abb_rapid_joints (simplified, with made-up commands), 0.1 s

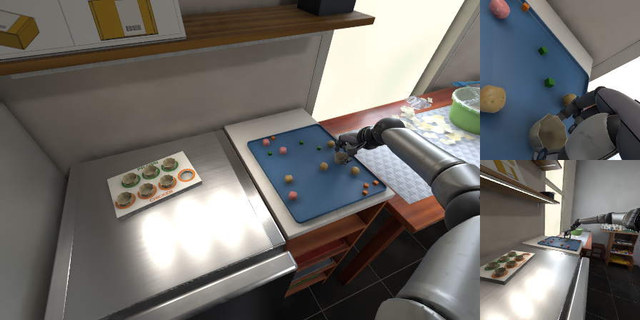R joints 103 79 62 61 -70 -42 -17, 505 -559 31, 0 0 -100, 99 -15 0, 24, tips 13 14 104, 13 64 105, 5 36 59, -8 34 52. Torso joints 737. Base. Camera 126 -34 562, 66 -27 -71, -38 -92 0
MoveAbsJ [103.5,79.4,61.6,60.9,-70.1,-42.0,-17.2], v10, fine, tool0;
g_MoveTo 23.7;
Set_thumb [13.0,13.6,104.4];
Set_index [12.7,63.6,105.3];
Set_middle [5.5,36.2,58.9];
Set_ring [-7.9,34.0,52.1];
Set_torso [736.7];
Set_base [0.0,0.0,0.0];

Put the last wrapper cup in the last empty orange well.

MoveAbsJ [106.8,80.2,62.1,62.5,-73.5,-44.9,-14.8], v150, fine, tool0;
g_MoveTo 9.0;
Set_thumb [13.3,17.8,103.9];
Set_index [13.1,59.1,104.9];
Set_middle [5.5,36.2,58.7];
Set_ring [-8.0,34.0,51.8];
Set_base [-0.1,0.0,0.0];
